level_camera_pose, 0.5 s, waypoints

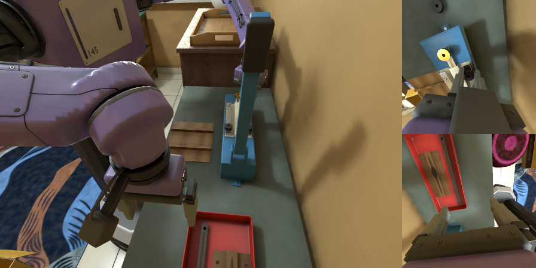R -80 328 170, 0 100 0, -99 0 12, 94. L 147 420 622, 0 100 0, 80 0 -60, 24. Base. Camera 524, -3 67 74, 100 4 0
R480582293500600500401500512094 L537605405500600500580500440024 B500500500

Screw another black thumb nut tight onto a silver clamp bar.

L536605405500600500514500401019
